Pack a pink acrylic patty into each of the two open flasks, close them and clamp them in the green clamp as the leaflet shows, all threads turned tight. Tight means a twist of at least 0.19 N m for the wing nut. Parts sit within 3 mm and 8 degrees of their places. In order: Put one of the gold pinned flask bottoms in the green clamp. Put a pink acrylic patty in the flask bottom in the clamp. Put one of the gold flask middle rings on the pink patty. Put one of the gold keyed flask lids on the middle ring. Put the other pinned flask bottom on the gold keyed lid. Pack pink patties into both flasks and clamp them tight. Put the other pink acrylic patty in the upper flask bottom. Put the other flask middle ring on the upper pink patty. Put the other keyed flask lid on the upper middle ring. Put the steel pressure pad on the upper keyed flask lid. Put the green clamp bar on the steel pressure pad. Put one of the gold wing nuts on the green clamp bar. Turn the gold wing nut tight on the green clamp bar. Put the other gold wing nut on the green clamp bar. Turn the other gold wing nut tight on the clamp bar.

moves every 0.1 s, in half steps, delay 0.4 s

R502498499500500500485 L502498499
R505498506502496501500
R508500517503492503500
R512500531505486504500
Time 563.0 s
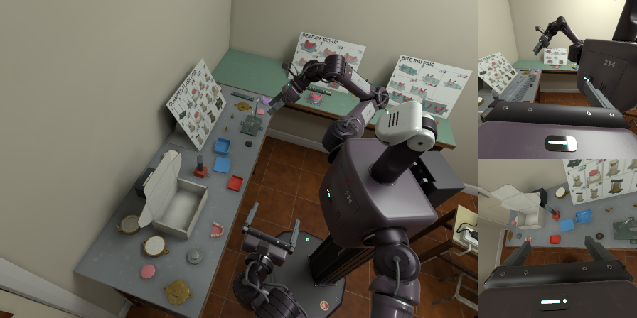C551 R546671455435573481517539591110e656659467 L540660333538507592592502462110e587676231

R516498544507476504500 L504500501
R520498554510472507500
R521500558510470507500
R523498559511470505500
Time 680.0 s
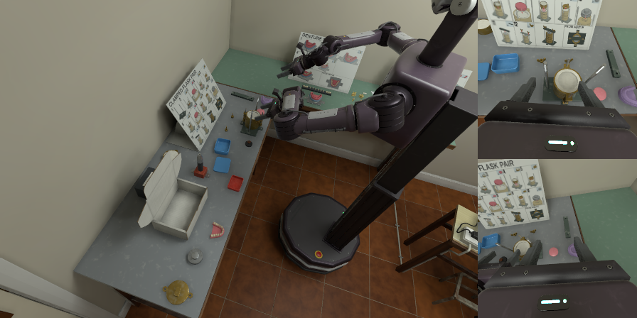C551 R570695551428564526534500594066e692634558 L543720504430565531540500592086e556653411

R498596491500480500500e474532488 L423502442500518500500
R498596491500482500500e468532487 L419516450500518500500
R496592491501482502500 L420524454502518501500
R491582493502486501500 L426524460502516501500
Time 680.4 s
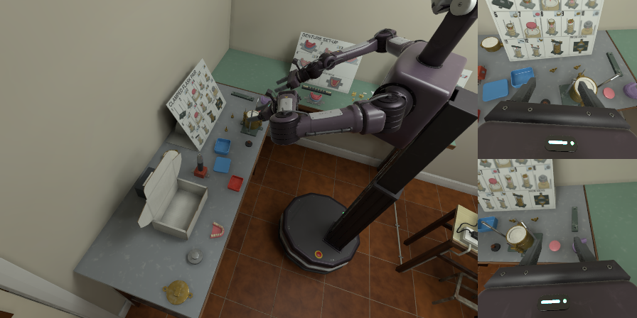C551 R569717550425564515519500598066e691642557 L531712489435564540553500585086e549635391

R487564496500492500500 L439520466500514500500
R487544496 L455514475500510500500
R490528497500498500500 L473510484500506500500
R496510501 L490504491
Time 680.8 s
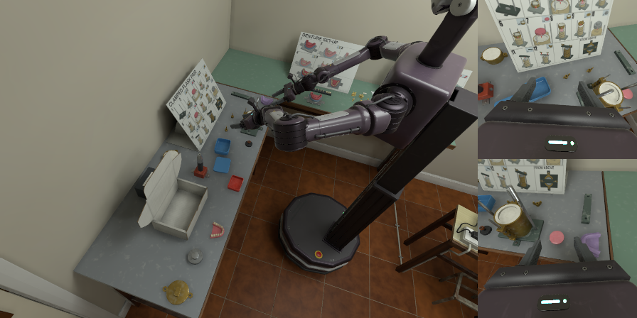C551 R568735548424564506507500600066e686647554 L515717480440564548563500578086e550630380

hold
R504498501
hold
hold
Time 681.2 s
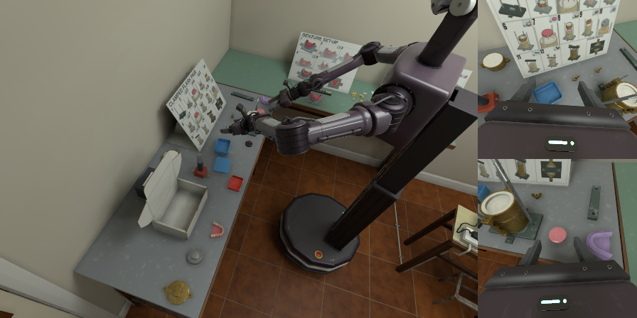C551 R565744548424564503504500600066e680653551 L505720476444564552568500573086e551629376

hold
R500498500 L504498501
L503498503
hold
hold
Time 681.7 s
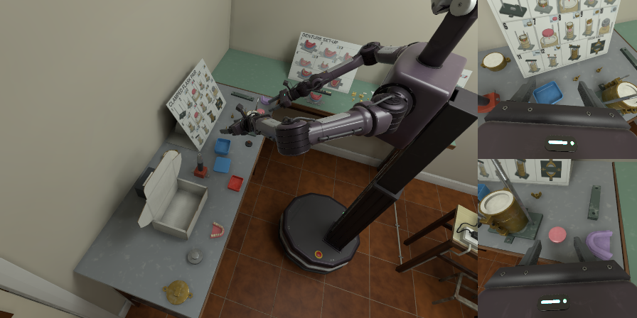C551 R565744548424564503504500600066e679654550 L505720476444564552568500574086e551629376

hold
R488510499
R473522501
R461532499
R456534500
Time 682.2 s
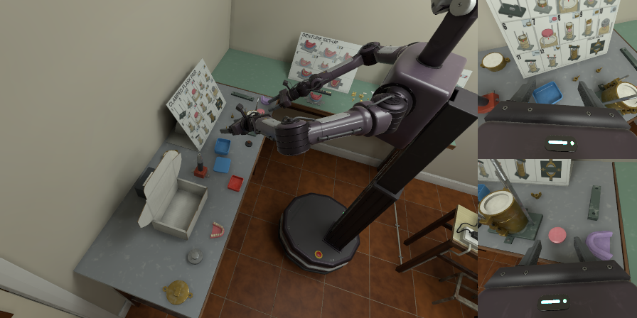C551 R565744548424564503504500600066e679654550 L506720476444564552568500574086e551629376

R465528498
R477520500 L504498499
R492508500
hold
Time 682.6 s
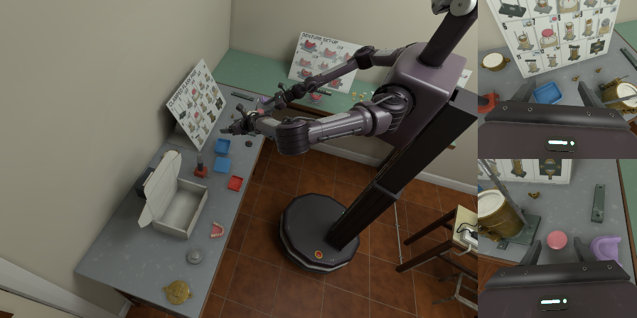C551 R556751548424564503504500600066e670659544 L506720476444564552568500574086e551629376

hold
R502498501500500500460
R502498501500500500460
R502498499500500500460
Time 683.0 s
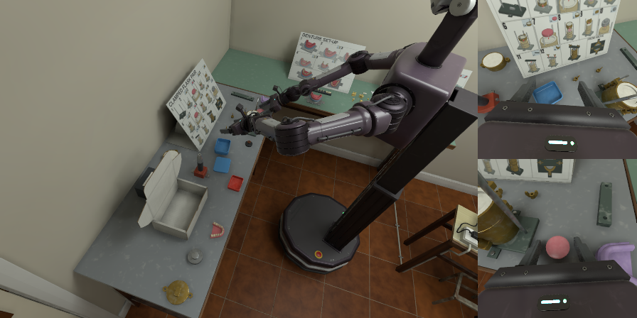C551 R553754548424564503504500600066e666661541 L506720476444564552568500574086e551629376

R502498499500500500460
R502498499499500502460
R502498501499500502490
R504498501500500500490
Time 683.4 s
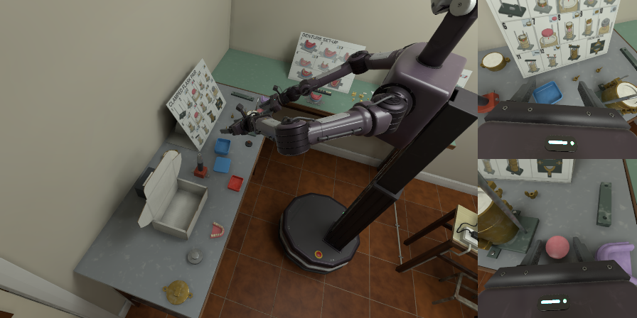C551 R553754548424564503505500600049e665661541 L506720476444564552568500574086e551629376

R504498499500500500490
hold
hold
hold
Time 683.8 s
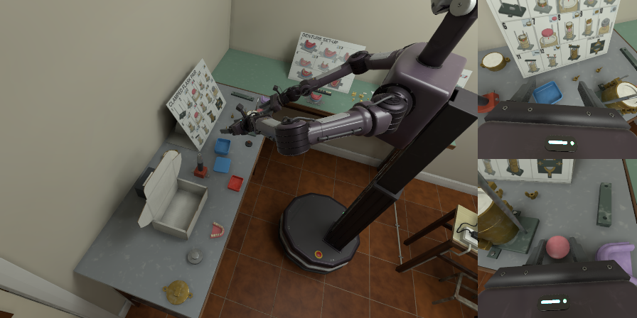C551 R553754548423564503505500600049e665661541 L506720476444564552568500574086e551629376

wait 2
R502480499
R503458497
R504438480
R506426458
R509418440
R510418430
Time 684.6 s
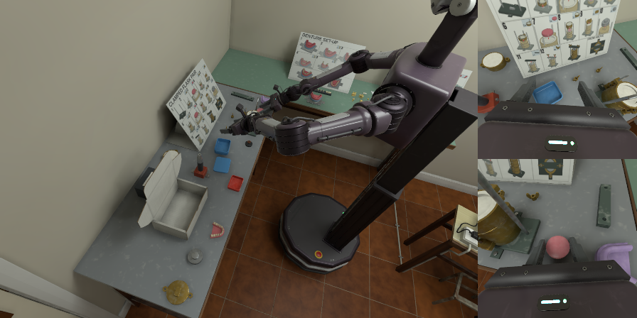C551 R553750548423564503505500600048e667659544 L506720476444564552568500574086e551629376

R511420426
R509422426
R508434429e494478507
R509450434
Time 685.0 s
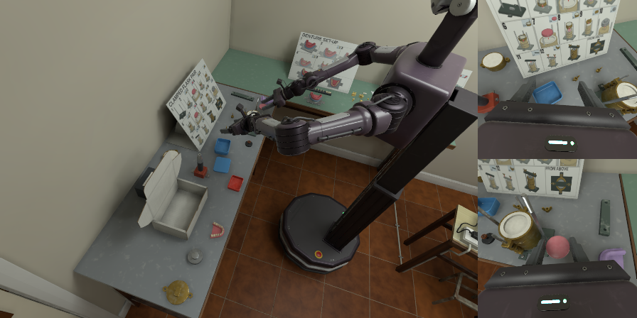C551 R554733536423564504505500600049e673651550 L506720476444564552568500574086e551629376

R505478439
R493500450
R470512475
R449512502
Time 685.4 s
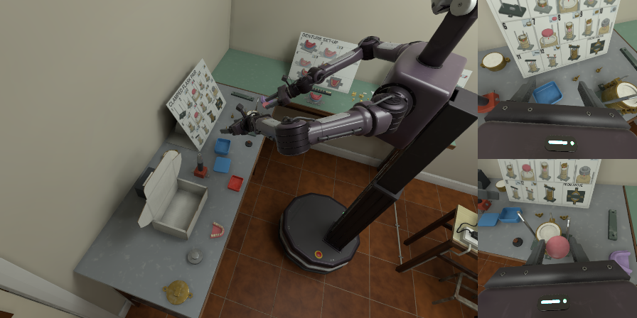C551 R556719520423564503505500600049e674647552 L506720476444564552568500574086e551629377

R440514514
R441516518
R459524513
R479534508
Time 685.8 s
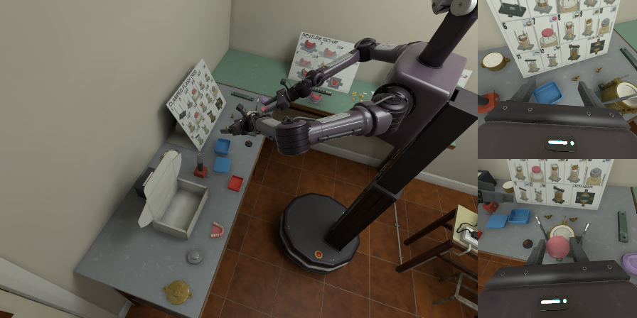C551 R551720514423564503505500600049e669649549 L506720476444564552568500574086e551629377

R494536505
R502528501
R504516499
hold
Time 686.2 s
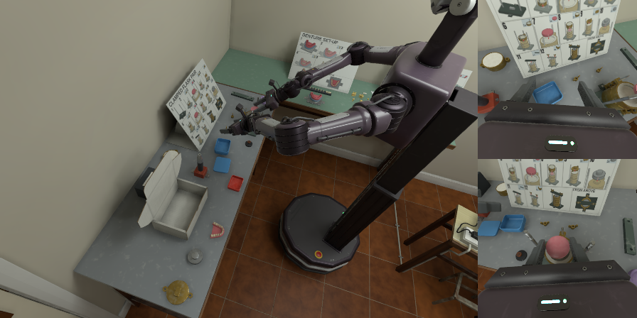C551 R539726517423564503504500600049e658652543 L506720476444564552568500574086e551629377

hold
hold
hold
hold
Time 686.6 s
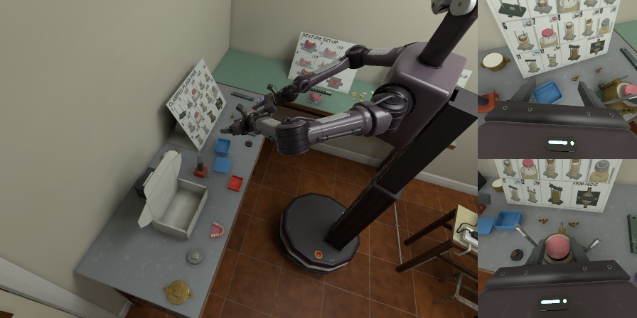C551 R538731517423564503504500600049e658654541 L506720476444564552568500574086e551629376

hold
R504496501
hold
R504498501
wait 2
R502502499
R502504499
R502506499
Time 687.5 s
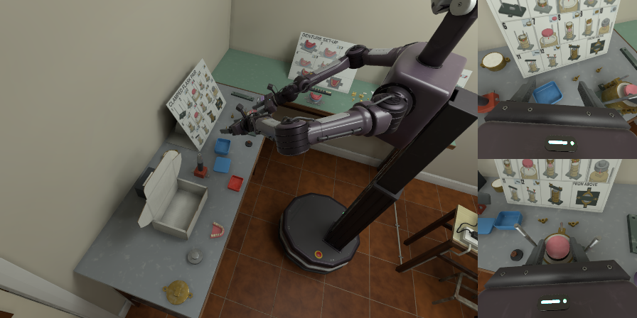C551 R539731518423564503505500600049e658654541 L506720476444564552568500574086e551629377

R504506501
R504504501
R502504501
hold
hold
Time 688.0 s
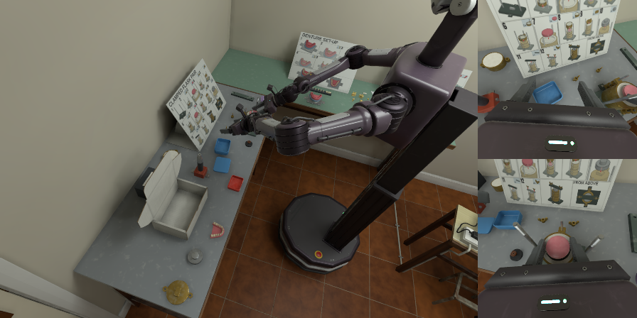C551 R538732517423564503504500600049e657655540 L506720476444564552568500574086e551629377

hold
R504498501500500500510
hold
hold
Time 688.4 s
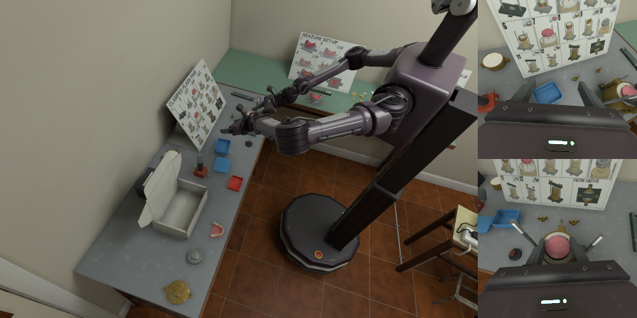C551 R538733517423564503504500600049e657655540 L506720476444564552568500574086e551629377

hold
hold
hold
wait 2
R517486499 L501494496498502499509
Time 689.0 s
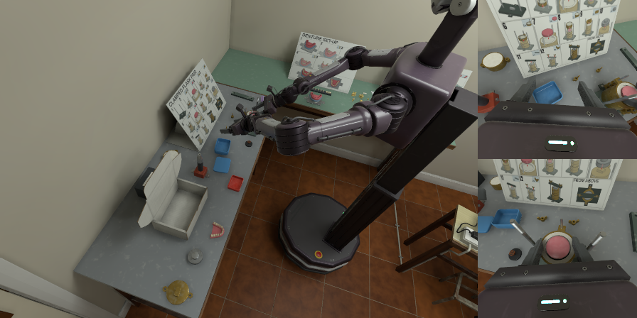C551 R538733518423564503504500600059e657655540 L506720476444564552568500574086e551629377

R531474501 L500490492493504494500
R547460511500504500500 L498482485489508488500
R560450523500508500500 L497478480485510485500
R561450547500512500500 L494476477482510484500
R558454567500518500500 L495476476480510482500
R556462579500520500500 L494478477482508482500
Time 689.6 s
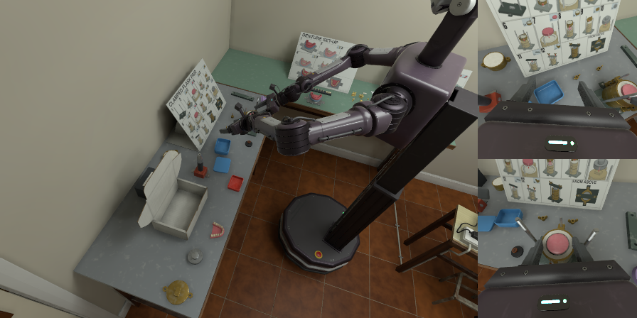C551 R543729518423564504505500600059e660654543 L505719475447568551569500572086e551628376

R557472583500520500500 L495480482485508485500
R559486586500522500500 L498484487490506491500
R559496586500522500500e552484515 L500490492493504494500
R561502584500520500500e549484512
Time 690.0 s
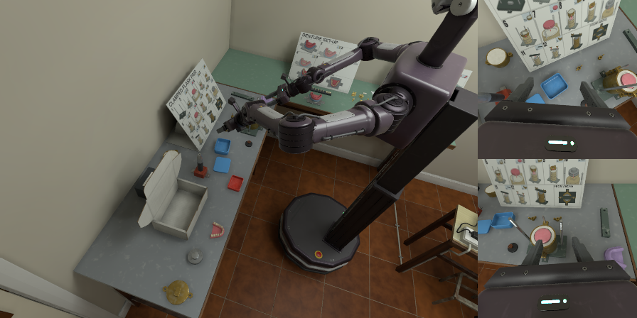C551 R557718531425564514518500598059e677647553 L503714469462581544575500566095e551622374

R561504584500520500500e550488508 L502496499
R563506585500522500500e546488505
R563506585500522500500
R561506584500520500500
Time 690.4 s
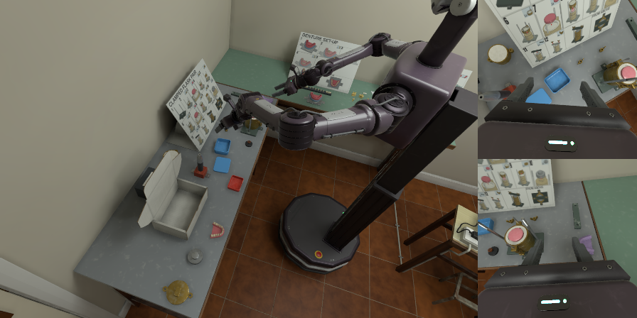C551 R569717548427564524532500595059e687644556 L502712467468586540578500563095e551621375

R559506584502520501500
R555504576502518501500
R548504564500516500500
R533502545500512500500
